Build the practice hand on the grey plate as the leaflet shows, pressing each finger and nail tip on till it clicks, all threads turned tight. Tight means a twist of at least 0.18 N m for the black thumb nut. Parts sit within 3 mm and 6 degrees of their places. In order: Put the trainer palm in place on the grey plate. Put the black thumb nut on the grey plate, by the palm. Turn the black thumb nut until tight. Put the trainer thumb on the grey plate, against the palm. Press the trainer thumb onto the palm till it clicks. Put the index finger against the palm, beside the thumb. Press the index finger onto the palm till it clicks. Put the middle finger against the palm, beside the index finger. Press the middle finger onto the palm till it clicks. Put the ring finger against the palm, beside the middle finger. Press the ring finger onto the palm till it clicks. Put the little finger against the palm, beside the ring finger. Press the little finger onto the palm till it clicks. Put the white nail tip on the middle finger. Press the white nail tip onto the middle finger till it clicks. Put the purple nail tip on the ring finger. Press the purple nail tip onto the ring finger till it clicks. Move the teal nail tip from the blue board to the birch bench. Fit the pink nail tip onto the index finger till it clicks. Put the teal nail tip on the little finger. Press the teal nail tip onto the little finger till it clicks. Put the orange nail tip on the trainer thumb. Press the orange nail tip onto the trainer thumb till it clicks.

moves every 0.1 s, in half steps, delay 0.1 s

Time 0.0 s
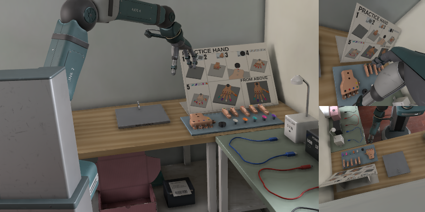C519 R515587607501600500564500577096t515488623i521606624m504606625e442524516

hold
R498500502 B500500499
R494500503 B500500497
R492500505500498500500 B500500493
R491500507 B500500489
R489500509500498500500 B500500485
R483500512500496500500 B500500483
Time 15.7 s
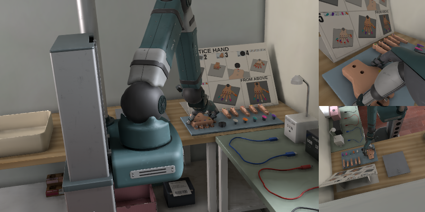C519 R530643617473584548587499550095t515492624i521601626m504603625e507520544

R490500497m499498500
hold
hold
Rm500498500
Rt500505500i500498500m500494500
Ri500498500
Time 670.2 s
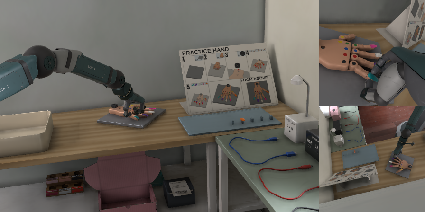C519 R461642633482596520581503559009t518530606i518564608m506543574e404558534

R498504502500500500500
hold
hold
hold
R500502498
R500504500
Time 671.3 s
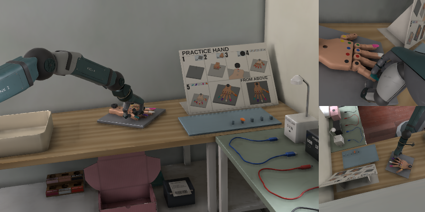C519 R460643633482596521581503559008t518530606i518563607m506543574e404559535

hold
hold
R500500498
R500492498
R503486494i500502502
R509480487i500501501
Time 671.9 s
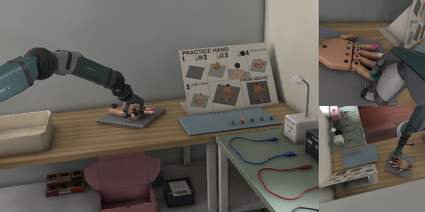C519 R461642633482596520581503559009t518530606i518564608m506543574e404558534

R516482481498502498500i500500499
R520486476i500499499
R518492474498500498500
R516494477
R511496485500500498500
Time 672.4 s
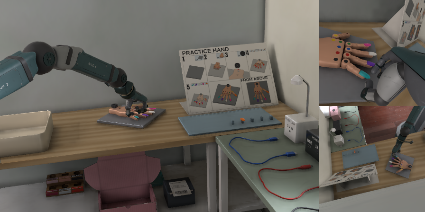C519 R465639627483597519581503558009t518530606i518564608m506543574e405553531

hold
hold
hold
R494506505
R489514511500500502500
R487516511
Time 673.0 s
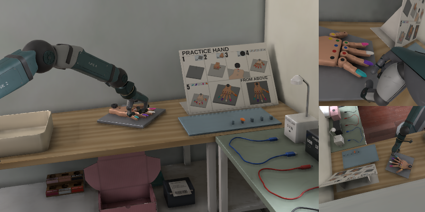C519 R465640627484597519581502558009t518530606i518564608m506543574e405554532

R491514509
R494508505
hold
hold
R500500500500500500500
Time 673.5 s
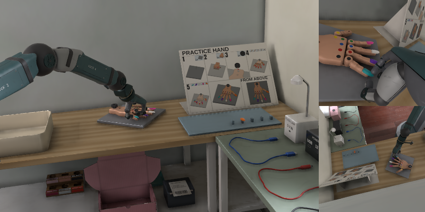C519 R463643629483597519581503558009t518530606i518564608m506543574e405556533

hold
hold
R500502500
R500504500
hold
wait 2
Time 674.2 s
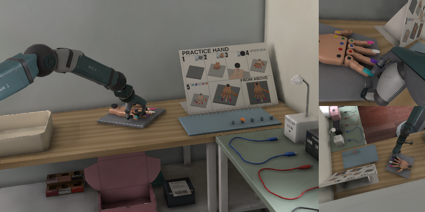C519 R463643629483597519581503558009t518530606i518564608m506543574e405556533

hold
R500502500
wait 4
R500502500
hold
hold
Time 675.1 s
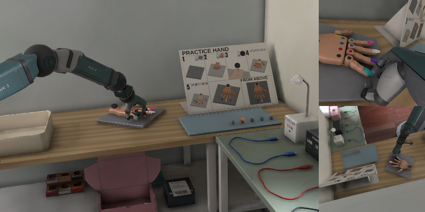C519 R463643629483597519581503558009t518530606i518563607m506543574e405557533

hold
R500502500
R500504500
hold
hold
R500498500
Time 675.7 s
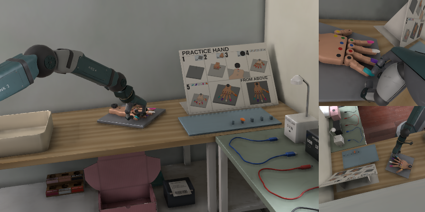C519 R463644629483597519581503558008t518530606i518563607m506543574e405557533

R500494498i499501501
R500490498
R504486496
R509482491
R515478485500500498500
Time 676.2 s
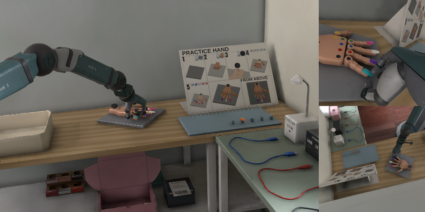C519 R464642628483597519581503558009t518530606i518564608m506543574e405555532

R511484489
R505492494
Ri500499500
hold
R500500500500502502500
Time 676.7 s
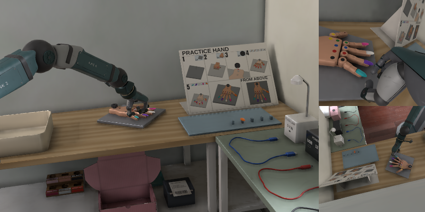C519 R466639626484597519581502558009t518530606i518564608m506543574e405553531

R502498500501508506500
R504496498501514512500
R506494495503520516500
R505492494504524518500
R505492494504528520500
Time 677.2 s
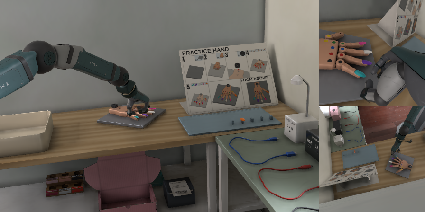C519 R466638626478595523587509549009t518530606i518563608m506543574e406554531

R505492494502530522500
R507492493502534524500
R509492493502536524500
R509492493502538524500
R509494493502538524500
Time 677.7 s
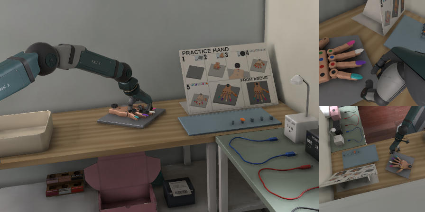C519 R467636625467589533594527523009t518530606i518563608m506543574e408556531

R509496493502536522500
R509498493502534520500
R507498493502532518500
R506498495501530516500
R506498495499524514500
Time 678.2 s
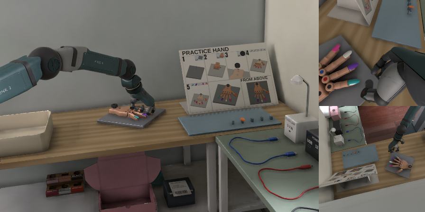C519 R469635624464582545590543494009t518530606i518563608m506543574e409559531

R506500495499520510500
R504500498501512506500
hold
hold
Ri500501500
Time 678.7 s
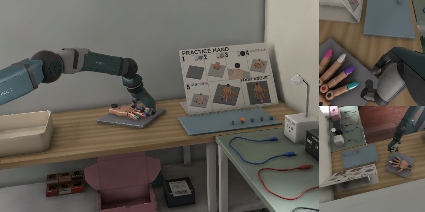C519 R470635624464579550586549484009t518530606i518563608m506543574e409561531

Rt512507502i500507503m500500505
Rt534522500i497536509m498511532
Rt545540490i500561501m496554551
Rt535552476i508566486m498598529
Rt508554467i510540484m500597494
Rt494537473i508516489
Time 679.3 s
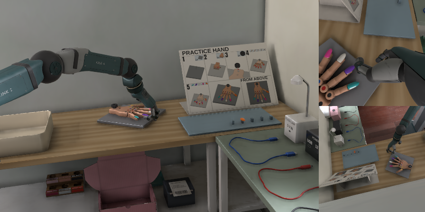C519 R470635624464579549586549484034t569575594i520632607m503616625e409561531

Rt488519486i504506495m501511492
Rt493503500i499494506m500493506
Rt496486510i492463524m499454520
Rt489471514i490430527m500413500
Rt478458508i495421514m502410463
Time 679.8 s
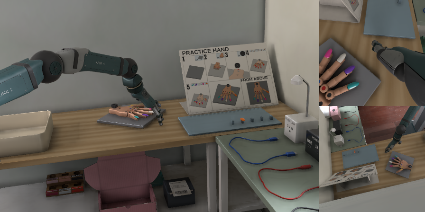C519 R470635624464579550586549484009t556595582i520619618m503619623e409561531

Rt468456496i499446502m503444454
Rt477470494i501474497
Rt486485494i500494499
Rt495495499m500499494
Rt498498499i500498499m500500495 B501500500
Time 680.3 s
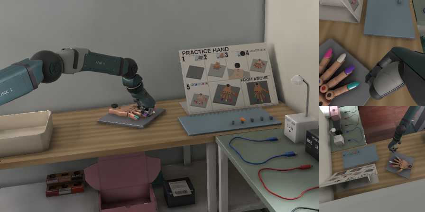C519 R470635624464579550586549484000t523547581i517553626m506543579e409561531

Rt498497499i500497499m500500496 B509500500
Ri500496499 B523500501
Ri501497499 B540500503
R504502500 B551500504
B556500504
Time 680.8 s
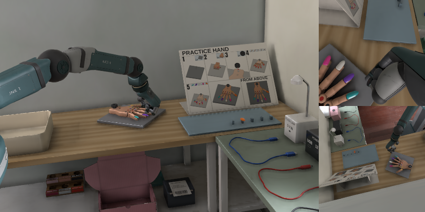C519 R480635626464579549586549484000t521544580i517548624m506543575e423561534

B554500504
Ri500499500 B545500503
B531500502
Ri499500500 B515500501
B512500500
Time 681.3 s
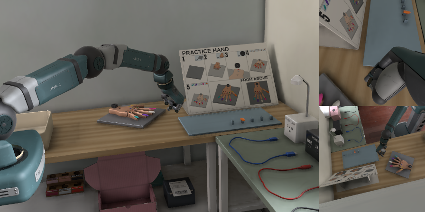C519 R501635632464579549586549485000t521544580i518547624m506543575e441561539

Ri500501500 B522500498
B539500496
B551500495
Ri500502501 B556500495
B554500495
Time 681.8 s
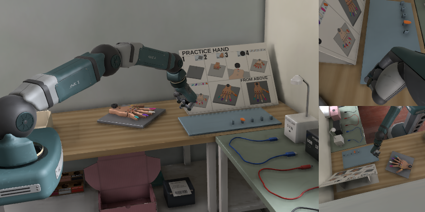C519 R519635634464579549586549484000t521544580i518545624m506543575e461561542

B545500495
B531500496
Ri499501500 B514500498
hold
hold
